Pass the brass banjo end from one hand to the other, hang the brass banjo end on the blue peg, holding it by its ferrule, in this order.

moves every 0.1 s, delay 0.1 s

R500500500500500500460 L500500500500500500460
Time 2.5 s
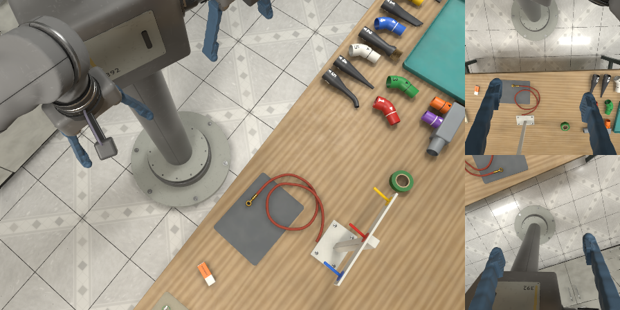C573 R444654303500600500425500434124e372614270 L501644352500600500575500566124e555611406

R502502500500499498460 L500505497500498501460
R506505499501498496460 L501513492500494503460
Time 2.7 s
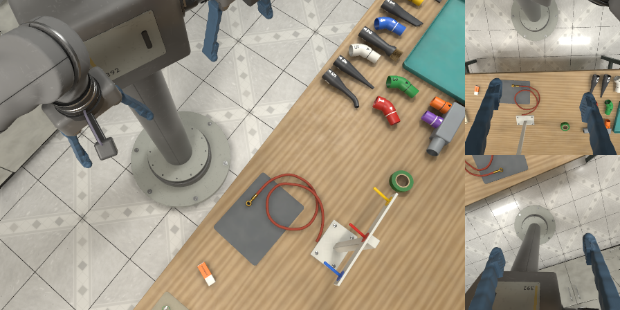C573 R444654303500600500425500434120e372615269 L501645351500600500574500567124e555612406

R512510499501497492460 L502525485500489507500
R517514498502496488460 L503536478500485510460
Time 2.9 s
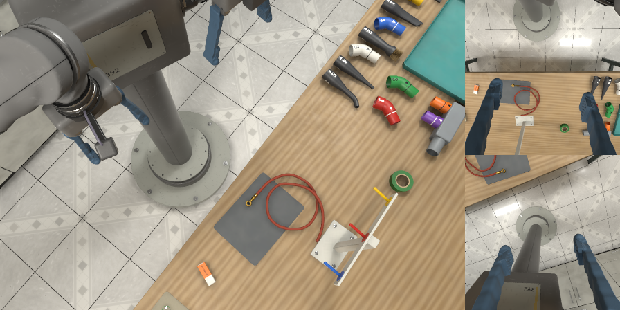C573 R446656303504600501426503433080e372617268 L501648349497600500571502571103e556614405

R520517498502495486460 L504544472499482511460
R520518498502495485467 L505548469499480512471
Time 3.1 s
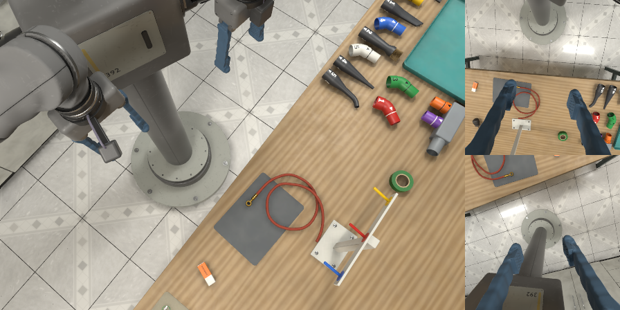C573 R449659303512599502429510431040e371621266 L502655345490600499563507578067e560620403

R521519498502494485500 L505549468499479512500
R521518498502494484500 L505550467499479513500
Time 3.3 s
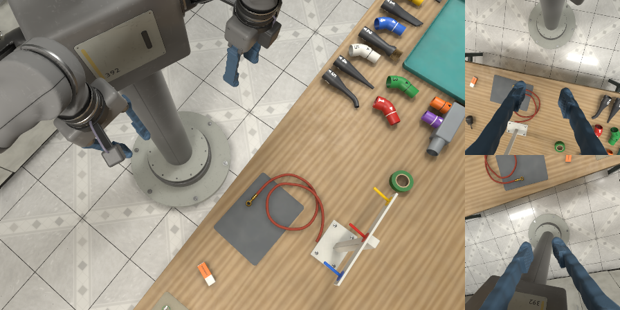C573 R453662303520598503432517429032e370626263 L503664339484599498552511585054e563627402

R521518498502494484500 L505550466499480512500
R521518498502495484500 L505551465499480512500e512535499
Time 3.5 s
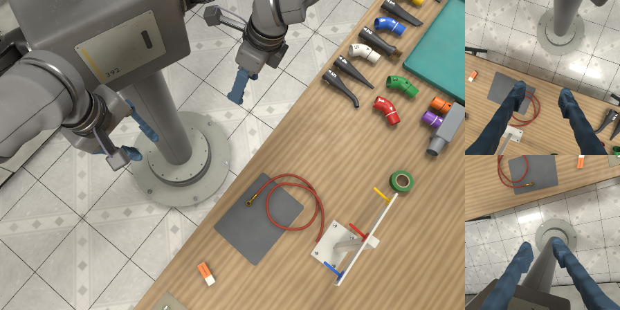C573 R457665302529595505437524426032e369631261 L503672333477597495541514590054e566634401

R521518498502495485500 L506551465499480512500
R521517498502494484500 L506551465499479512500
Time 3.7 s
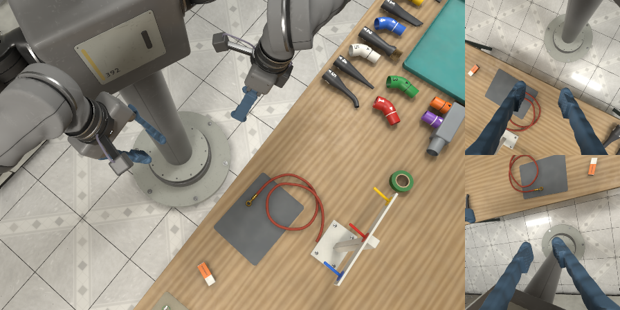C573 R460668302537592508441530425032e367637259 L504681328471595492529517594054e568639400

R521517498502494484500 L506551465499479512500
R520518498502494484500 L506550465499479512500
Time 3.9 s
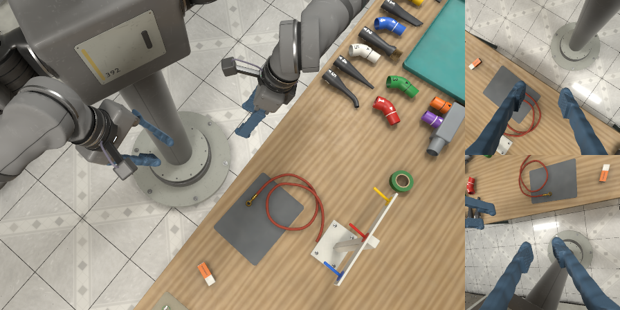C573 R464671302546588510447536423032e365643258 L505690322465593488516518597054e569645400

R521518498502494485500 L507550466499480512500
R521518498502494485500 L507549466499480512500
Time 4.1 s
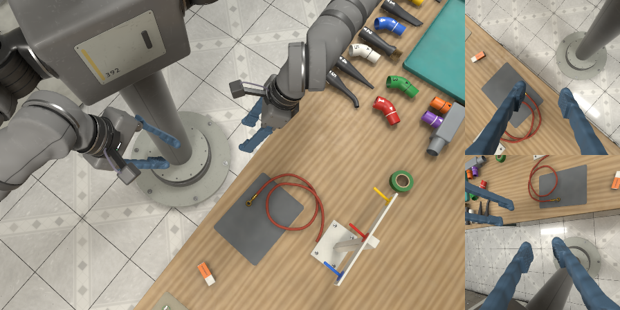C573 R467674301553584513453541422032e364649257 L506698316461590484503519598054e570651400

R521517498502495484500 L506548468500480512500
R520517498502495484500 L506547469500479512500e502528500
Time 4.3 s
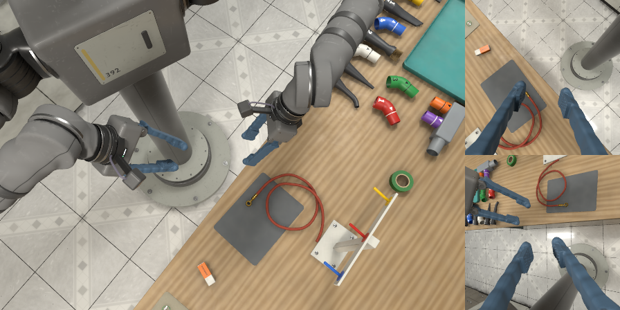C573 R471677301560579516460546421032e362655256 L507707310456587479490518598054e571657399

R520517498502494484500 L505546471500479512500
R520517498502494485500 L506545472499479512500
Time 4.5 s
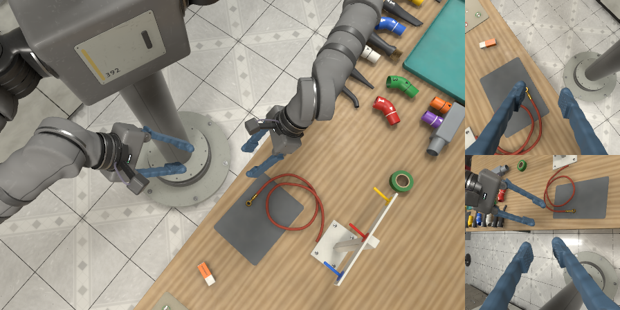C573 R475680301566573519467551420032e360662256 L508715305453584474477516596054e571661399

R520517498502494485500 L505542474499479511500
R520517498502495484500 L505540476500479511500
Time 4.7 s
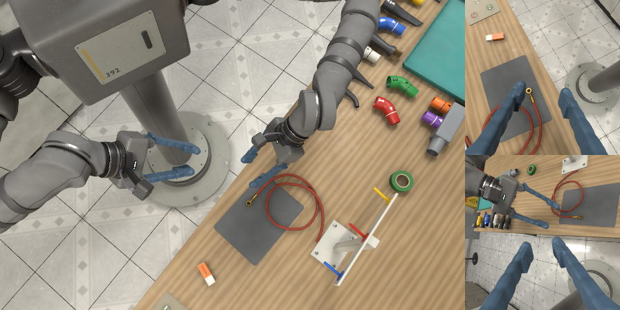C573 R478683301571567522475554420032e359668256 L509722301451581468464514592054e571666399

R520518498502495484500 L504538479500479511500
R520518498502495484500 L504536482500479512500
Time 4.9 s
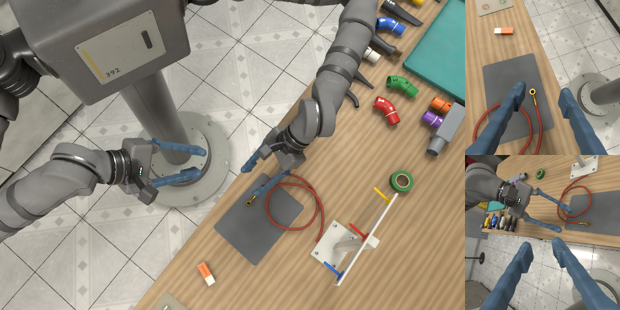C573 R482686300576559525482557420032e357675257 L509729297450578463453511587054e571671399

R520517498502494485500 L504534485500479512500
R520517498502494484500 L503531488500479511500
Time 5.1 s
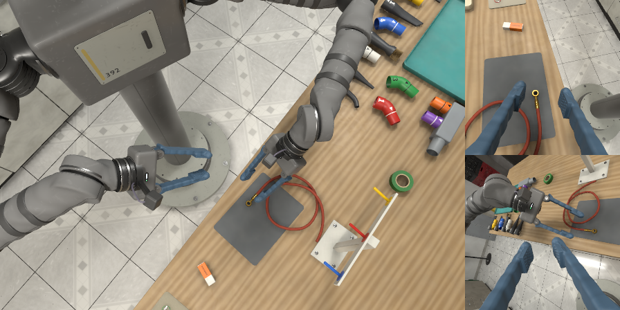C573 R485689300580552529490559420032e357681258 L510735294449574457441507581054e571675400

R517515498502495486500 L502525492500482510500
R513512499502497489500 L501518496500486507500
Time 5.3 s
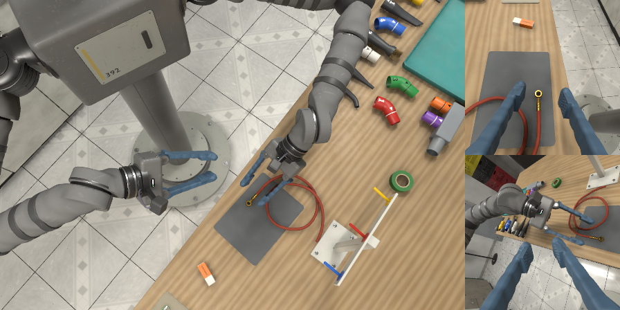C573 R488692300584544532498561421032e356687259 L510740292450571451432503573054e570678402

R508507499501498493500 L501511498500491505500
hold
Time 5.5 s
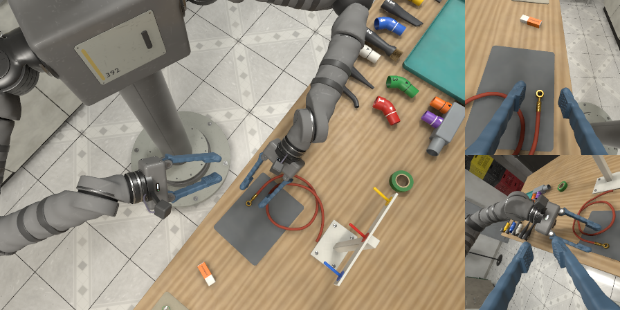C573 R490693300585540534503562421032e356691260 L511742292451570448428500569054e570680403

hold
hold
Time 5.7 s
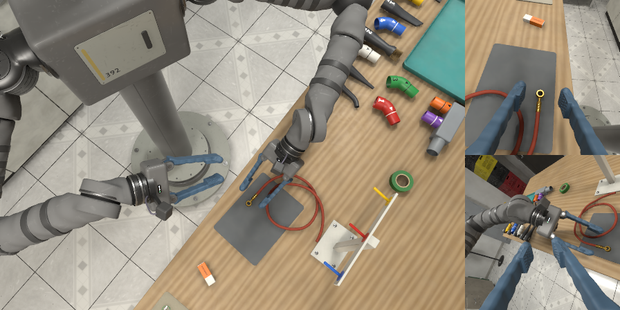C573 R490693299585539534504562421032e356691261 L511742292451569447427499568054e570680403

L500501500500500500468
L498508498499499500500
L496515496
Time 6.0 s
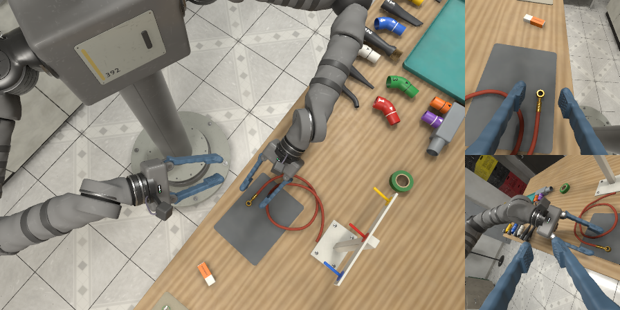C573 R490693299586539534504562421032e356691261 L511743292451569447426500568054e570681403

L495520495499499499500
L496521495e498506491
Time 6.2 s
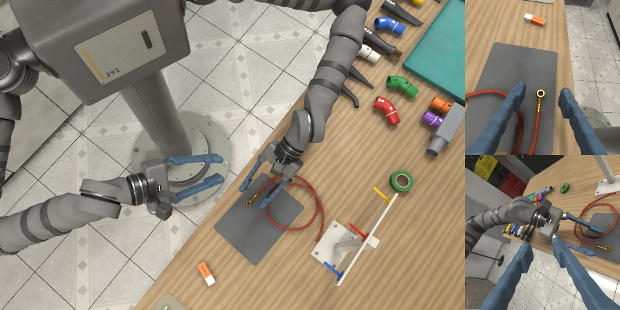C573 R490693299586539534504562421032e356691261 L510745291451569446426500567047e570682402

L498520497
L500519499
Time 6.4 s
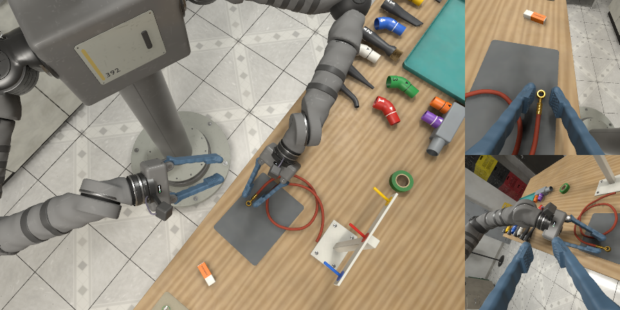C573 R490693299585539534504562421032e356691261 L509749290452569446426501567022e570683401

L500515500
L500511500
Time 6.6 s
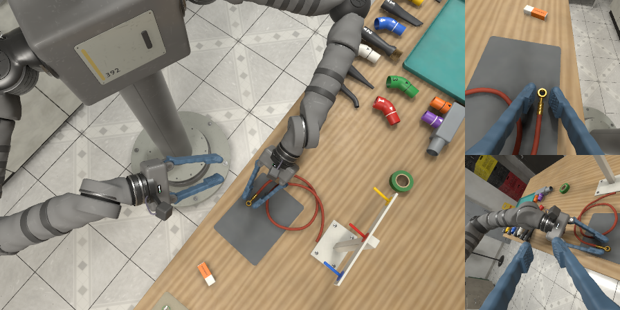C573 R490693299585539534504562421032e356691261 L509752290452569446426501567022e569684400

L500506499
hold
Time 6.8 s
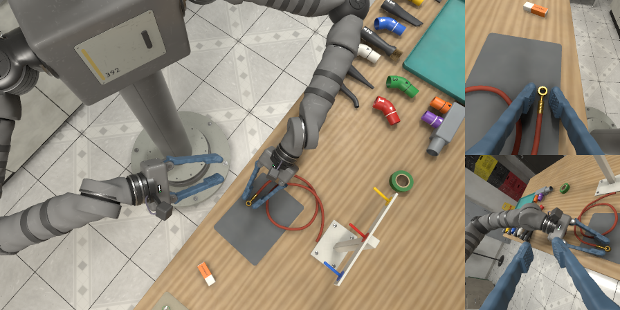C573 R490693299585539534504562421032e356691261 L509753290452569446426501567022e569685400

L500506500
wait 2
L500506500501500500490
L500506500501500500490
L500506500500500500490
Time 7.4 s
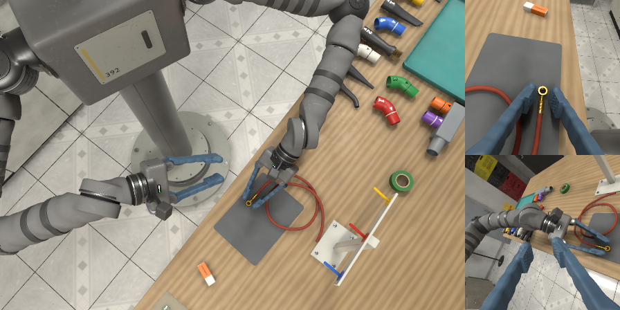C573 R490693299586539534504562421032e356691261 L509753290452569446426500567022e569685400

hold
hold
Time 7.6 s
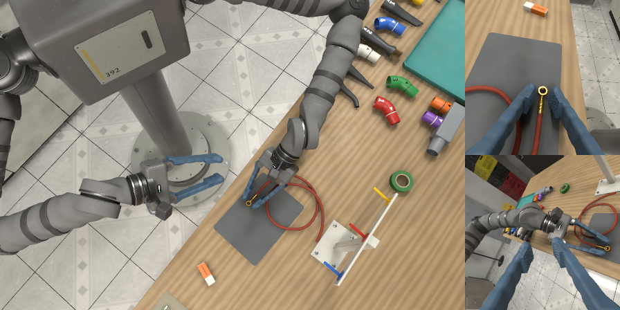C573 R490693299585539534504562421032e356691261 L509753290451569446426500567021e569685400

L501506499500499499494
hold
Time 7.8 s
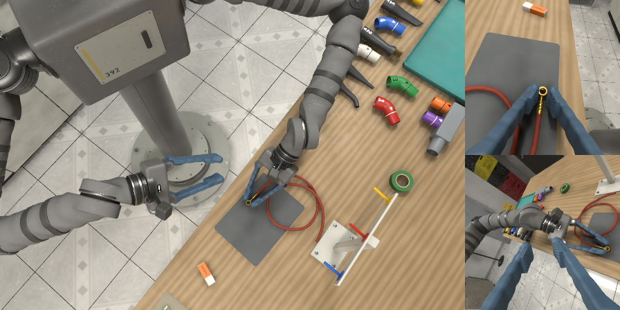C573 R490693299586539534504562421032e356691261 L509753290451568446426500567009e569685400

hold
hold
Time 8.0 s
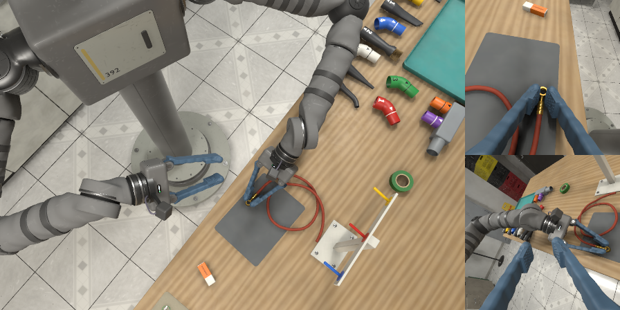C573 R490693299586539534504562421032e356691261 L509753290452569446426500567008e569685400

hold
L501497499
L500489500499500500500
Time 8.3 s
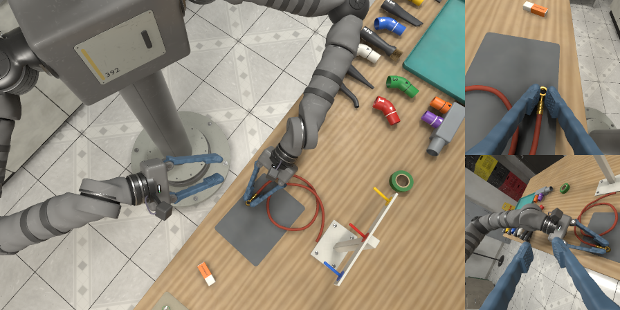C573 R490693299586539534504562421032e356691261 L509753290452569446426500567008e569685400

L500480500499500504500
L499474501499501508500
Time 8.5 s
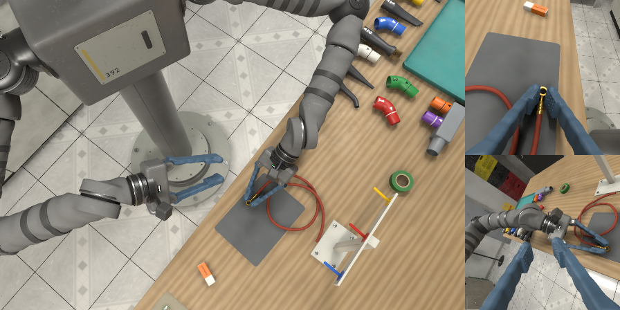C573 R490693299585539534504562421032e356691261 L509752290452569446426501567008e569684401

L501471500499502514500
L501469501499502519500
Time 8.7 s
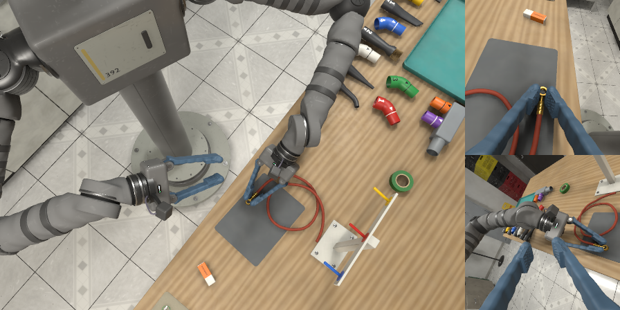C573 R490693299585539534504562421032e356691261 L509747290448566446426497567008e570684403

L502466501498502522500
L502466501498503523500
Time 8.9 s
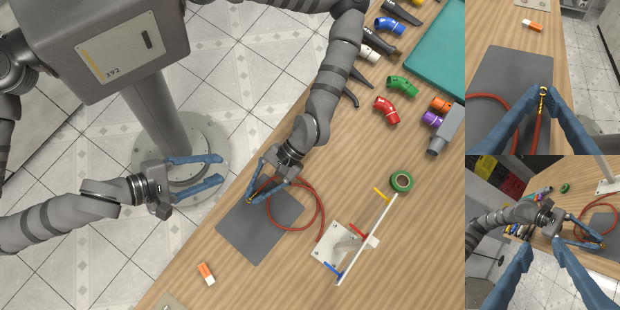C573 R490693299585539534504562421032e356691261 L509742291440559446427489568008e569685405

L504465500498503523500
L504465501498503524500
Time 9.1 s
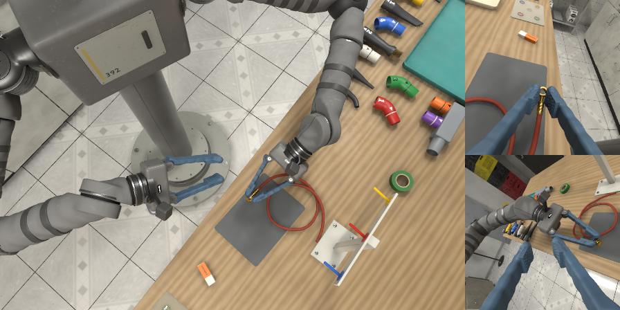C573 R490693299585539534504562421032e356691261 L509736291432550446431480569008e569688406

L505464501498502524500
L506465501498502524500
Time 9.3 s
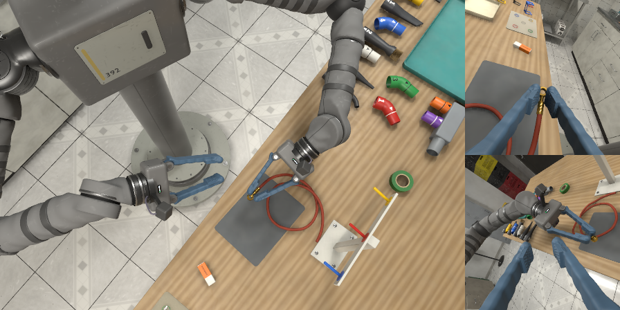C573 R490693299586539534504562421032e356691261 L510730291425540447435472571008e568690407

L507464501498503523500
R501500500 L507464501498503523500
